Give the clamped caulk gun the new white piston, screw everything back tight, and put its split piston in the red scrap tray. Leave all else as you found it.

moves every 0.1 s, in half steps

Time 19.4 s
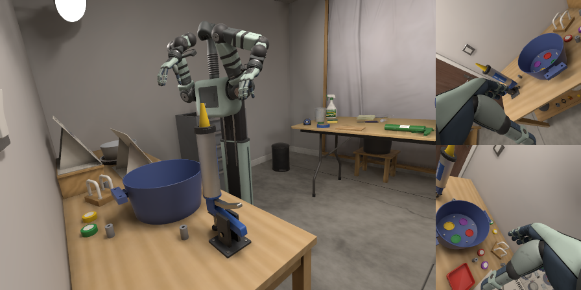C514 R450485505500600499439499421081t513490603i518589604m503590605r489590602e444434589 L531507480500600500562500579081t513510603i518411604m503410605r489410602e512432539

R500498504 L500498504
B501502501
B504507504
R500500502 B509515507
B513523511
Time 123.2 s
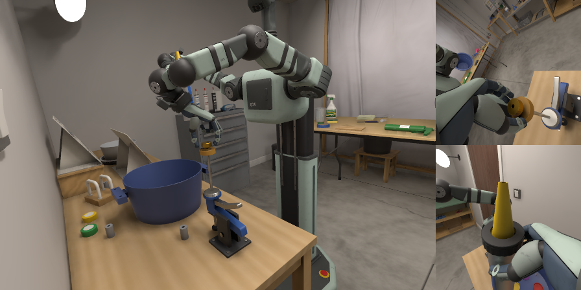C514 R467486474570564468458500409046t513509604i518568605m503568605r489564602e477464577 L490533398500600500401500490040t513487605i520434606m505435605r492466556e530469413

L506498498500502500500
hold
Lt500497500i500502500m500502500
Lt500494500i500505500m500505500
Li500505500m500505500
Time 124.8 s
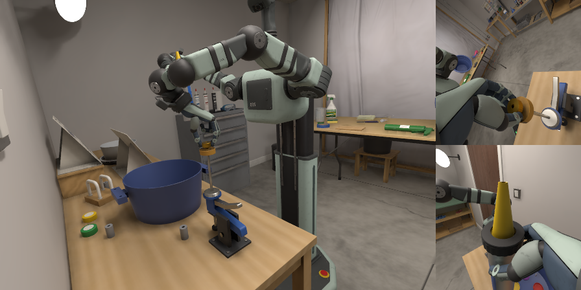C514 R467486473570564468458500409046t513509604i518568605m503568605r489564602e477464577 L491533397500600500401500488019t512476604i520444605m504446604r492466553e530469413

L504500500500414500500r500500498
L504500500500394500500r500500498
L506498502498392500500
L504498502498392500500m501507497r500500498
L504500502500390500500
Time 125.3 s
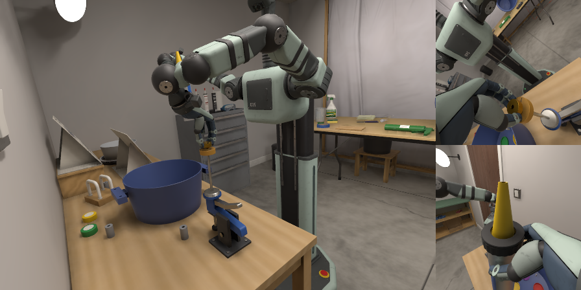C514 R467486473570564468458500409046t513509604i518568605m503568605r489564602e477464577 L490533397500600499449500414018t511476604i520445605m505447604r492466550e541466401

L504498502500388500500
L506498504500392500500t506478492r500499498
L504500504500392500500
L504500506500390500500
L504500506500390500500
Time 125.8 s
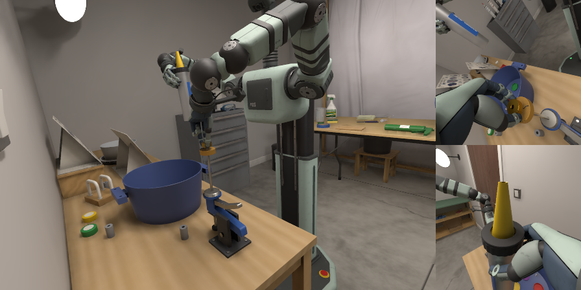C514 R467486473570564468458500409046t513509604i518568605m503568605r489564602e477464577 L490533397500600500547500412019t510477604i520445605m506446604r492465547e563455394

L504500506498390500500m499507498r499499499e568468500
L504500508498390500500
L504500508500392500500t508477493
L502500508500390500500
L502500508500390498500
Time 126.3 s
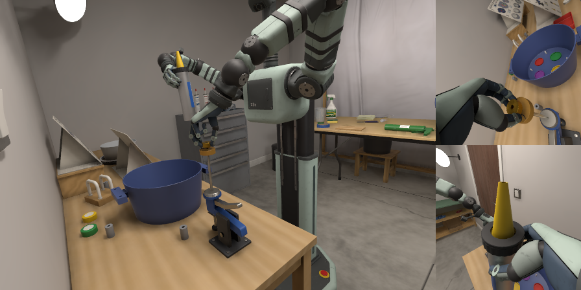C514 R468486473570564468458500409046t513509604i518568605m503568605r489564602e477464577 L491533397500600500600500495018t510477604i520445605m505446605r491464546e575446398

L502498508498390498500
L502498506498390500500
L500498506498390500500
L500498506498392500500
L498498504498390500500e404514580
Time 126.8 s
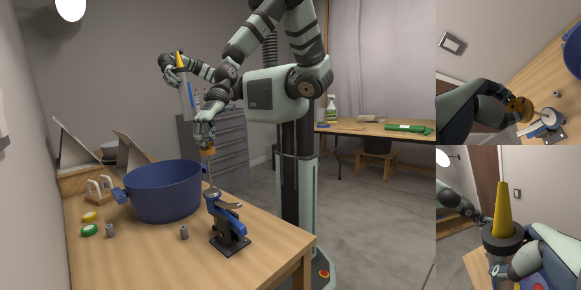C514 R467486473570564468458500409046t513509604i518568605m503568605r489564602e477464577 L491533397500600500557499582018t512476605i520444606m505446605r491464546e557438420

L498496502498388500500
L498496502498388500500
L498498502498388500500
L500494500500390500500
L500490500500398500500
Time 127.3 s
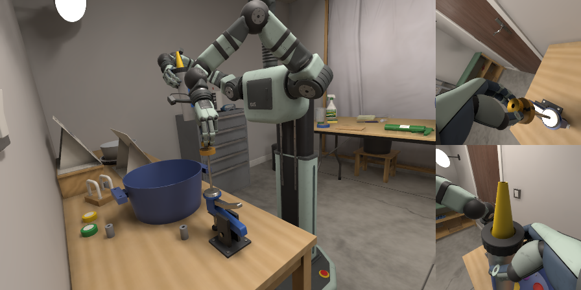C514 R467486474570564468458500409046t513509604i518568605m503568605r489564602e477464577 L491532398500600500459500591018t514476605i520443606m504447605r491464546e535449433

L500492500498436500500
L500498504500478500500
Lt502478492i498515496
hold
hold
